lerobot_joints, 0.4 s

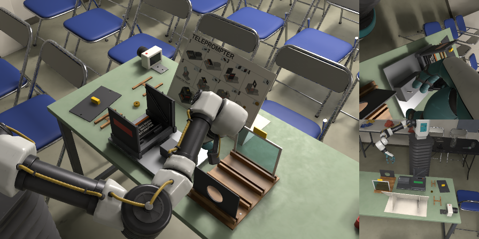R joints 10 71 91 101 -86 -98, 408 -496 248, 32 -11 -94, -6 99 -14, 34, tips 15 22 125, 24 71 126, 6 71 125, -10 41 66, -22 39 59. Torso joints 442. Base. Camera -277 -714 1067, 66 28 -69, 39 -92 0
{"j1.pos": 10.3, "j2.pos": 71.4, "j3.pos": 91.3, "j4.pos": 101.4, "j5.pos": -85.8, "j6.pos": -98.0, "grip.pos": 36, "thumb_x.pos": 14.6, "thumb_y.pos": 21.8, "thumb_z.pos": 124.8, "index_x.pos": 23.7, "index_y.pos": 71.0, "index_z.pos": 125.6, "middle_x.pos": 6.0, "middle_y.pos": 71.1, "middle_z.pos": 125.2, "ring_x.pos": -9.6, "ring_y.pos": 40.6, "ring_z.pos": 65.9, "little_x.pos": -21.6, "little_y.pos": 38.8, "little_z.pos": 59.0, "t1.pos": 442.4, "forward.pos": 0.0, "left.pos": 0.0, "turn_left.pos": 0.0}

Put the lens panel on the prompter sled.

{"j1.pos": 14.3, "j2.pos": 66.5, "j3.pos": 93.8, "j4.pos": 86.5, "j5.pos": -93.7, "j6.pos": -79.2, "grip.pos": 35, "thumb_x.pos": 14.7, "thumb_y.pos": 21.8, "thumb_z.pos": 124.9, "index_x.pos": 23.3, "index_y.pos": 71.0, "index_z.pos": 125.6, "middle_x.pos": 6.0, "middle_y.pos": 71.1, "middle_z.pos": 125.2, "ring_x.pos": -9.6, "ring_y.pos": 40.6, "ring_z.pos": 65.9, "little_x.pos": -21.5, "little_y.pos": 38.8, "little_z.pos": 59.1, "t1.pos": 442.4, "forward.pos": 0.1, "left.pos": 0.1, "turn_left.pos": 0.0}
